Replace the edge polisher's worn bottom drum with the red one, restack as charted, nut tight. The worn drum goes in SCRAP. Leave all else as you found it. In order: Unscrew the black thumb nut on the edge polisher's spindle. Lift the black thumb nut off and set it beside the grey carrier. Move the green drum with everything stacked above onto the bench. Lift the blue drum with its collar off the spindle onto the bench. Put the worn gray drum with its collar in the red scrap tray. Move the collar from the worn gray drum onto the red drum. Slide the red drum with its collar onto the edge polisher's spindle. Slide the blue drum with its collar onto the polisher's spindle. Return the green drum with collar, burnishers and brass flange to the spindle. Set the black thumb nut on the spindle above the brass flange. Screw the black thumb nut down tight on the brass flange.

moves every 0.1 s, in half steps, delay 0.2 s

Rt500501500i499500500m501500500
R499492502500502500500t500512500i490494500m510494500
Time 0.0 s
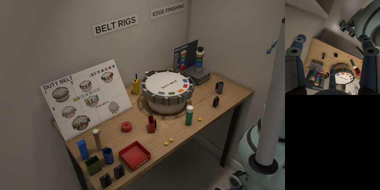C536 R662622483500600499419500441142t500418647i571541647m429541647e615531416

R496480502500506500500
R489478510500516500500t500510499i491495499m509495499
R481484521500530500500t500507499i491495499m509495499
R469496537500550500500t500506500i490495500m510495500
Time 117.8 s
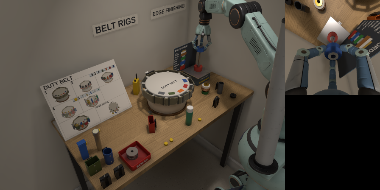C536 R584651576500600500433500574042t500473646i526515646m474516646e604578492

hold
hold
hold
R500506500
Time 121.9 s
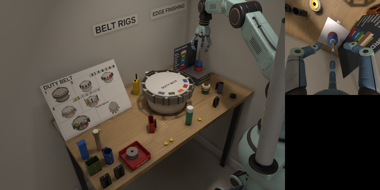C536 R584647575500600501438499578066t500459647i536520647m464521646e605576491

R505504459
R506522446
R508538431
R509550422
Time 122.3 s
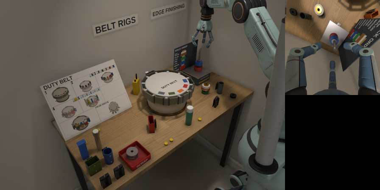C536 R586645567500600500437499578066t500459647i536521647m464521646e605566484

R511558418
R511560421498502499500
R511566430
R509574438
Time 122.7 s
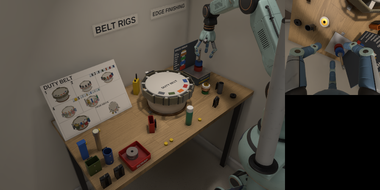C536 R587655551500600501438499578066t500459646i536521647m464521646e606555474

R506578450
R504582461
R503580474
R504574486
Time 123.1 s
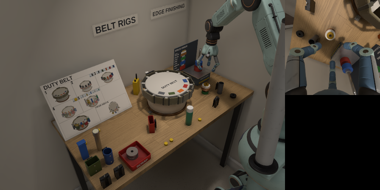C536 R589672539500600500438500578066t500459646i536521647m464521646e605556474

R502558492
R499536497
R500518500
hold
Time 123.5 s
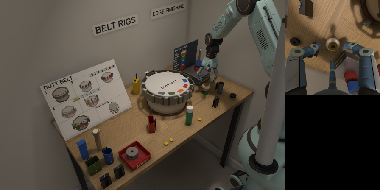C536 R590686536500600500438500578066t500459646i536521647m465521646e603561479

hold
hold
R501510498
R502526497
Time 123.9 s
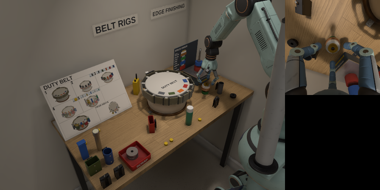C536 R590688536500600500438500578066t500459646i536521647m464521646e603561479

R501542498
R500554500
R500560500
R501560498
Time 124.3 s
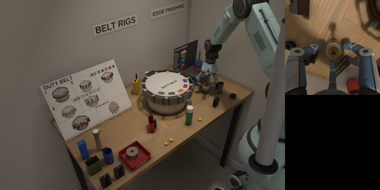C536 R590696536500600500438500578066t500459646i536521647m464521646e602566483

R501546498
R500530500
R500516500
hold
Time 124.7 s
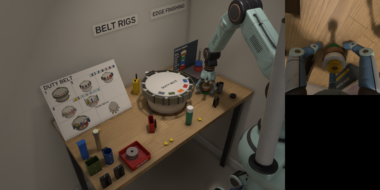C536 R590706536500600500438500578066t500459646i536521647m464521646e601573488

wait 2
Rt500505500i495497500m504497500
R499498502
Rt500505500m504498500
Rt500505500i495497500m504498500
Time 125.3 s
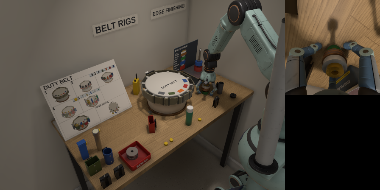C536 R590707536500600500438500578060t500463647i533519647m467519647e601573488

Rt500505500i495497500m504498500
Rt500505500i495497500m504498500
Rt500505500i495497500m504498500
Rt500505500i495497500m504498500
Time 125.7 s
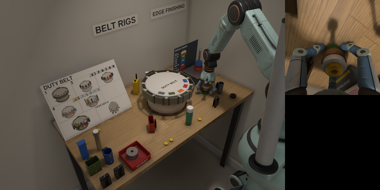C536 R590707536500600500438500578050t500468647i528516647m471517646e601573488

Rt500505500i495497500m504498500
Rt500505500i500500499m504498500
Rt500505500i501501499m499500500
Rt500501500i497499499m502499500
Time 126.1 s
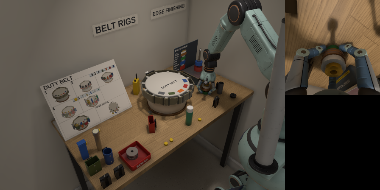C536 R590707536500600500438500578039t500474647i524513647m474515647e601573488

Rt500504498i489494497m508495497
Rt500508496i483490494m515492494
R500496500i486492495m513493495
R500488500i487494495
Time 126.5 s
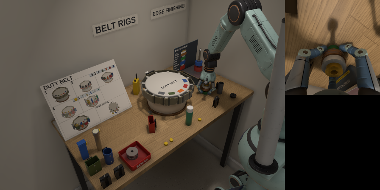C536 R590707536500600500438500578037t500476646i523512646m475514647e601573488

R500474500m513495495
R500458500
R500444500
R500432500t500508497i485493494m515494494
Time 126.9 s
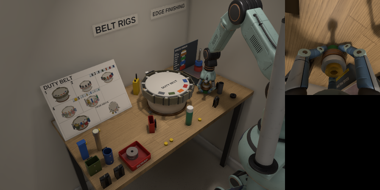C536 R590703536500600500438500578036t500476646i523512647m475514646e602569485

R499426502500498500500t500510496i484492493m517493493
R500422504500496500500t500511495i482492492m518492492
R499420509500494500500
R498420515498490499500t500511496
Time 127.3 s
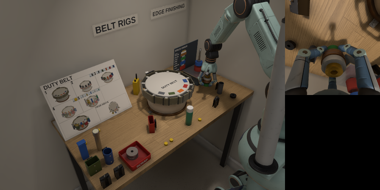C536 R590686536500600500437500578036t500477646i523512646m475514646e604560478

R497420521498486499500
R496420530500480500500
R495426536500474500500
R495436541500472500500
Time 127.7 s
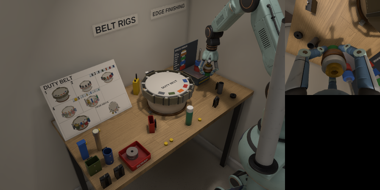C536 R589670540500600500430500572036t500477646i523512646m475514646e606554473

R493444547500468500500
R494452550500464500500
R493458552500462500500
R493460552500464500500
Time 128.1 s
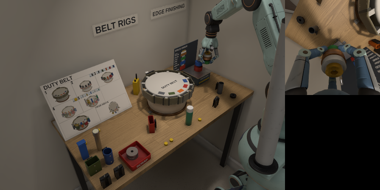C536 R588656549500600500416500554036t500477646i523512646m475514646e606556475

R495460553500464500500
R495460553502462501500t500509496i480494492m518493493
R493460552502462501500
R493462552500464500500
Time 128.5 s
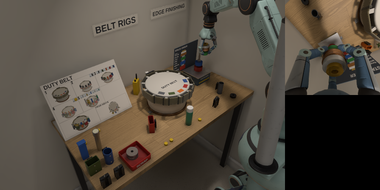C536 R587647561500600499404500528035t500479645i523511646m475514646e606562481

R494468545501468498500i480495492
R494480538503474499500
R494492529502480501500
R499508522500484500500i480496492m520493492
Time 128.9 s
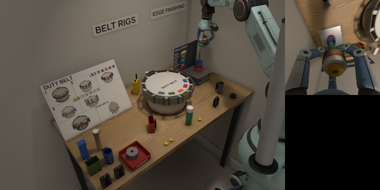C536 R586639571500600500400500502035t500479645i523512646m474514646e605571488

R500522516500488500500
R498534511500492500500
R499534506502496501500
R499528502t500506497i480496492
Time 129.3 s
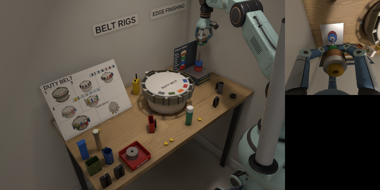C536 R585642576500600499400500491035t500479645i522512646m474514646e605578492

R500514500
R500506500
hold
hold
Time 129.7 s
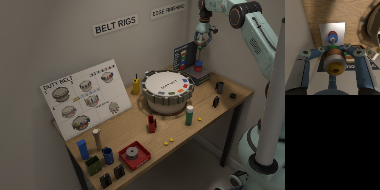C536 R585647576500600500401500490035t500479645i522513646m474515646e605578492

R503500499499500502500
R504498498499500506500
R504496498498500508500
R504496498498500508500t500505499m521494492
R503498499
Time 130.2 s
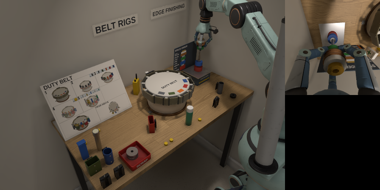C536 R585647576496600499401496490035t500479645i522513646m474515647e606577492

hold
Rt500506498
hold
Ri480496492
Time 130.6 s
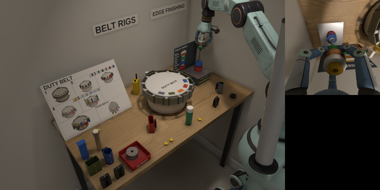C536 R586647576494600499401494490035t500479646i522513646m474515647e607577492

R500504500t500505498
R500508500m521494491
R501508498
R500508500
R500508500m522494491
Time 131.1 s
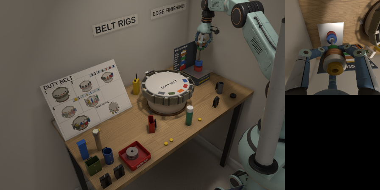C536 R586648576494600498401494490035t500479646i522513646m474515646e606577492

R498508499
R498506499500506500500
R500504500500514500500
R501502498500524500500
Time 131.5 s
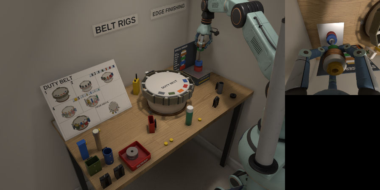C536 R585650576494600499401494492035t500479646i522513646m474515646e606577492

R499502497500532500500
R499500497500534500500
R499500497500536500500t500504498
R498500499500536500500m522494491
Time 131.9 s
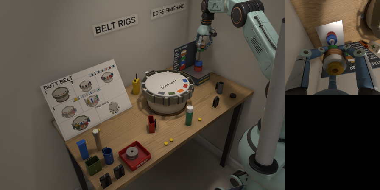C536 R585651575494600500401494513035t500479646i522513646m474515646e606576491

R498500499500536500500
R499500497500536500500
R499500497500536500500
R498500499500536500500
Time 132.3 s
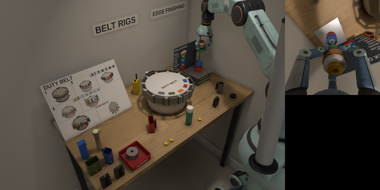C536 R585651575494600502409494540035t500479645i522513646m474515646e606574490

R498500499500536500500
R498500499500536500500
R498500499500536500500
R498500499499534502500
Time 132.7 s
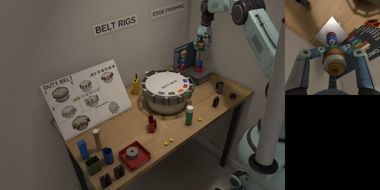C536 R585651575495600503425494566035t500479645i522513646m474515646e606573489

R498502499499528502500t499504499
R500502500500516500500t499504499
Rt499504499
Rt499504498
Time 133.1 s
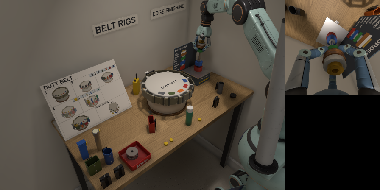C536 R585652575496600504438494578035t500478646i522513646m474515646e606573489

Rt499504498
Rt499504498
R500504500t499504499
R500510500t499504499
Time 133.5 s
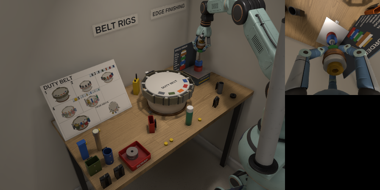C536 R585652575496600504438494578035t500478645i522513646m474515646e605573489

R500514500t499504499
R500516500t499504498
R500516500t499504498
R500516500t499504498
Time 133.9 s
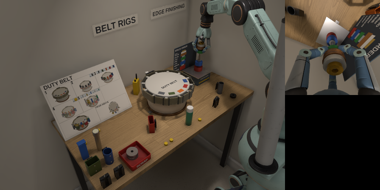C536 R585655575496600504438494578035t500478646i522513646m474515646e605574490

R501516498t499504499
R501516498t499504499
R500516500t499504499
R500516500t499504499
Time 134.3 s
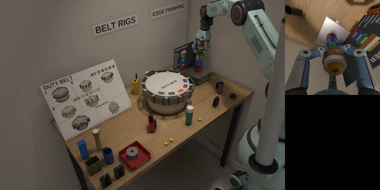C536 R585658575496600504438494578035t500479646i522513646m475515646e605575490

R500516500t499504499
R500516500t499504498
R500516500t499504498
R500514500t499504498
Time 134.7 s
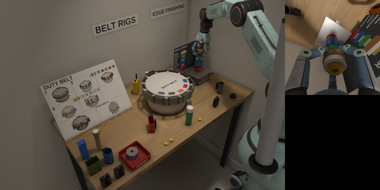C536 R585662575496600504438494578035t500479646i522513647m475515646e605576491

R500514500t499504499
R501516498t499504499
R501516498t499504499
R500512500t499504498
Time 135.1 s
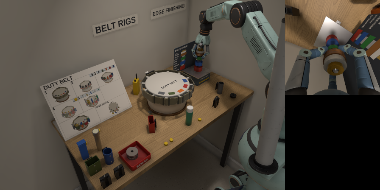C536 R585666575496600504438494578035t500479646i522513647m475516646e605577492

R500508500t499503498
Rt499504498
Rt499503499
Rt499503499
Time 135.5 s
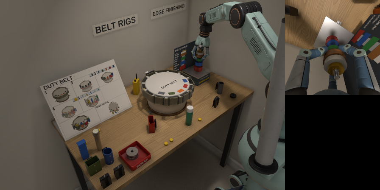C536 R585668575496600504438494578035t500479645i522513647m475516646e605578492

Rt499503499i485495494m516494494
Rt500501500i495499499m506498499
Rt500499500i501501500m499501500
Rt500497500i502502500m497502500
Rt500495500i504503500m496503500
Rt500483501i513508500m488507500
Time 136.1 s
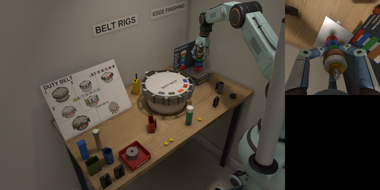C536 R585668575496600504438494578039t500477645i524514647m472517647e605578492

Rt500484501m490505500
Ri508505500m495502500
Ri502501499
Rt500498500
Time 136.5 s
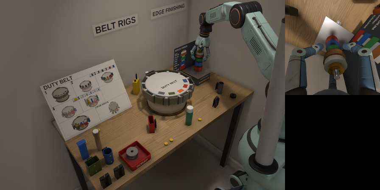C536 R585668575496600504438494578066t500461646i536521647m463522647e605578492

R500498500m501499500
R500486500
R500468500
R500444500
R500426500
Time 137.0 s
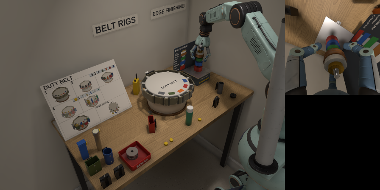C536 R585665575496600504438494578066t500459646i535520646m464521647e605576491

R500420500
R501428498
R506450494
R513474486
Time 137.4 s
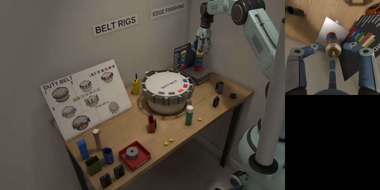C536 R585650575496600504438494578066t500459646i535520646m464521647e606572488

R522500474
R532524461498500499500
R543540446
R551550437499500497500
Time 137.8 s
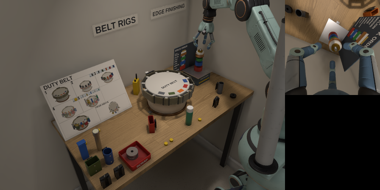C536 R589647569496600504438494578066t500459646i535520646m464521647e608565484

R556554431498502496500
R558556429
R556556431
R556554431497500498500
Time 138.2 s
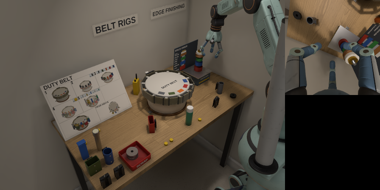C536 R600657556497600503438496578066t500459646i535520646m464521647e612556477

R556554431
R557556431498500496500
R555554433
R554556432
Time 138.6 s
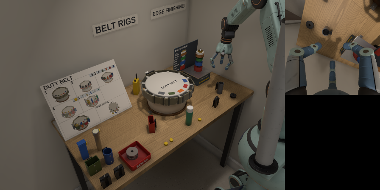C536 R614671539498600502438498578066t500459646i535520646m464521647e616552473

R552562435497500498500
R548566442
R536572458
R523572472499500497500
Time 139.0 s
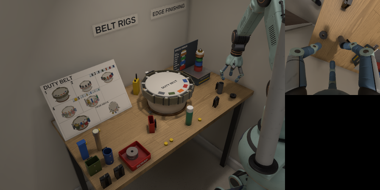C536 R624683526499600500438499578066t500459646i535520646m464521647e620553474

R511558485
R503540495
R500520500
hold
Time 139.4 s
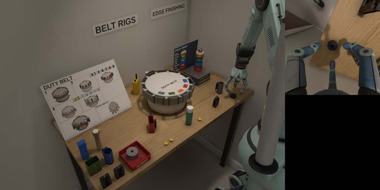C536 R628698521500600500438500578066t500459646i535520646m464521647e622559481

hold
hold
R500508500
R501518498
R503528499
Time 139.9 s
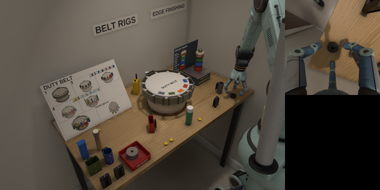C536 R628699521500600500438500578066t500459646i535520646m464521647e622560482

R502532501
R500530500
R500522500
R500512500
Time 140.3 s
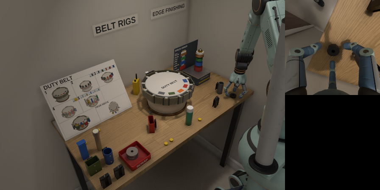C536 R628705521500600500438500578066t500459646i535520646m464521647e622564485

hold
hold
Rt500505500i496498500m505497499
hold
Rt500505500m505497500
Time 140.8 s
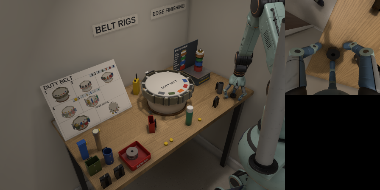C536 R628707521500600500438500578064t500460646i535520646m465520647e622565486

Rt500505500i496498500m504498500
Rt500505500i496498500m504498500
Rt500505500i496498500m504498500
Rt500505500i497498500m504498500
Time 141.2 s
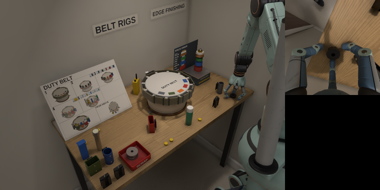C536 R628707521500600500438500578053t500466646i530518646m470517646e622565486

Rt500505500i497498500m504498500
Rt500505500i497498500m504498500
Rt500505500i497498500m504498500
Rt500505500i497498500m504498500
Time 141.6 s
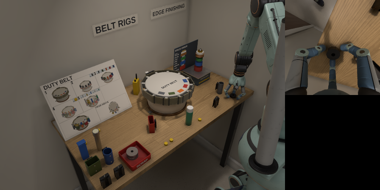C536 R628707521500600500438500578043t500472646i527516646m475515646e622565486

Rt500504500i497498500m504498500
Rt500505500i497498500m504497500
Rt500502499i497498499m503498499
Rt500507497i491495496m509494496
